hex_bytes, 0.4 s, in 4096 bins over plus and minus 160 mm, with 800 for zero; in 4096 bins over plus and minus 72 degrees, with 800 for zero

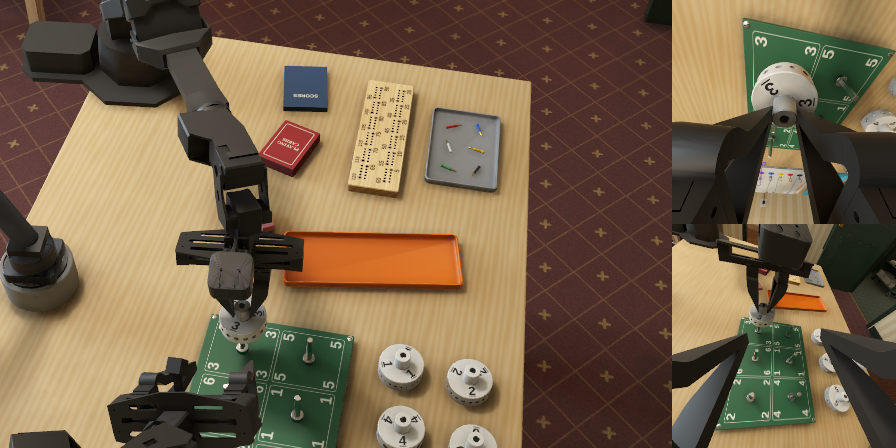R -81 844 485, 31 49 82, 93 -33 -15, 66. L -71 943 632, 0 96 -29, 100 -1 -4, 19. Camera 1056, 4 77 64, 100 -5 0

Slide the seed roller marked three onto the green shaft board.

8008008008008008000008117E884E81C807803C8B
